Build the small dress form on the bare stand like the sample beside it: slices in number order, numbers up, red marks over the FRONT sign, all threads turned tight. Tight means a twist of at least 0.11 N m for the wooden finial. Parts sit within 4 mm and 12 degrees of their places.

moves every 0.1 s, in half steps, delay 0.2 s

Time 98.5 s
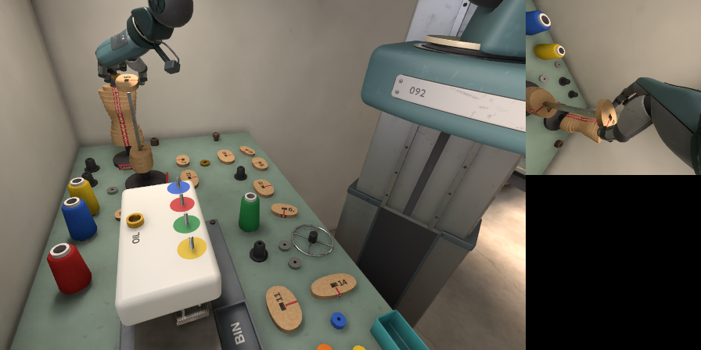C533 R425543409479575563405499470029t515516624i515575625m506545564e508428367

R500524500
R500530500
R500542502
R500566502
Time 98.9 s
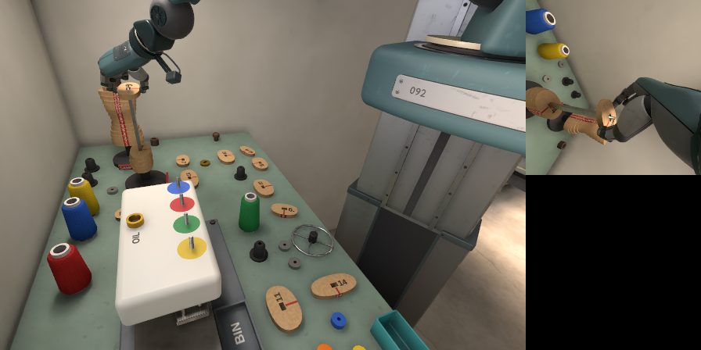C533 R425548409479575563405499470029t515516624i515576625m506545564e505432368

R500590500
R500602500
R500604500
R500598500
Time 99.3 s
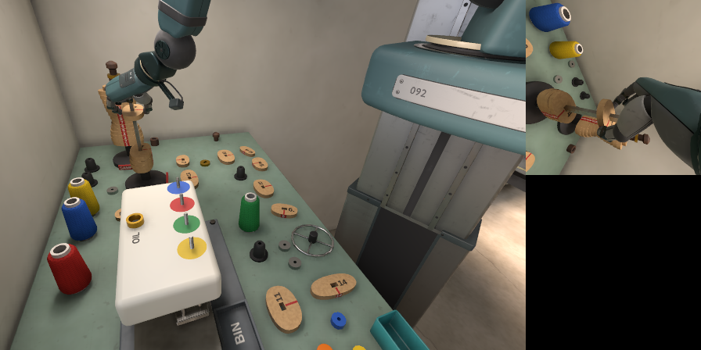C533 R425564409480575563405499470029t515516624i515576625m506545564e500442371

R500586498
R500562498
R500538498t500505500i500494500
R500516500t500502500i500498500
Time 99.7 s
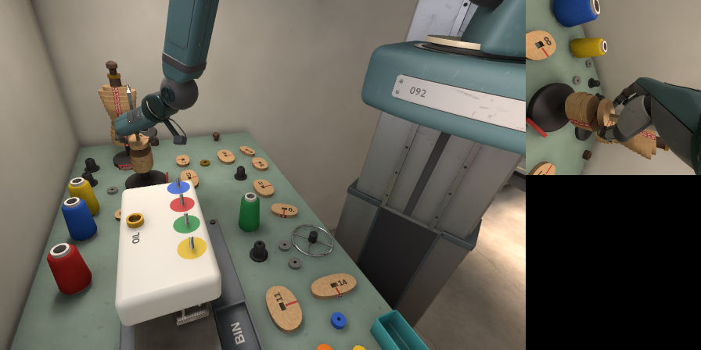C533 R425583409480575563405499470029t516516624i515576625m506545564e494459373

Rt500499500i500501500
Rt500497500i500503500
Rt500495500i500505500
Rt500494500i500507500m500499504
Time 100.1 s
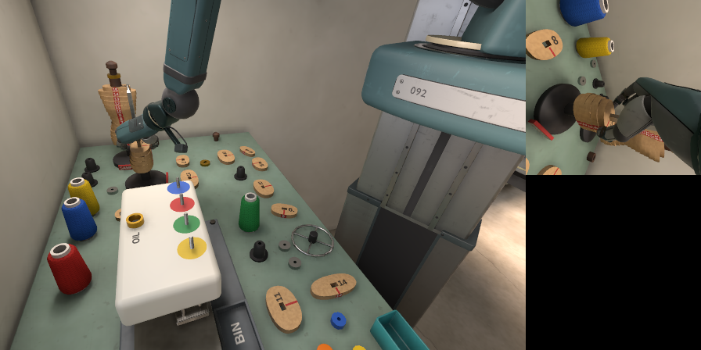C533 R425586409479574563405499470031t515515624i515577626m506545564e493463374

Rt500496500i500505500m500499507
Rt500499500m500499507
Rm500500506
hold
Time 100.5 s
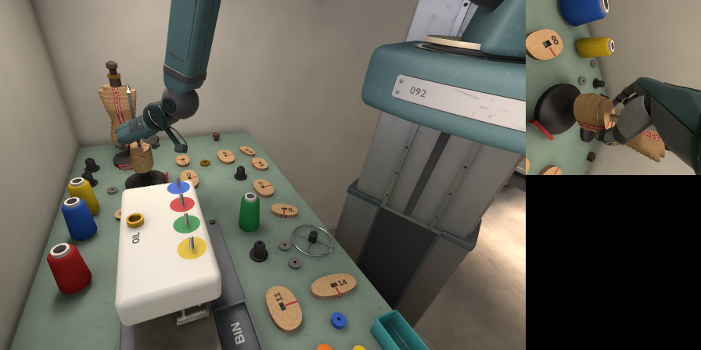C533 R425586409479575563405499470039t515510624i515583626m506544569e493463374

hold
R505488490m500500501
R512478481500498502500
R520478482496502504500
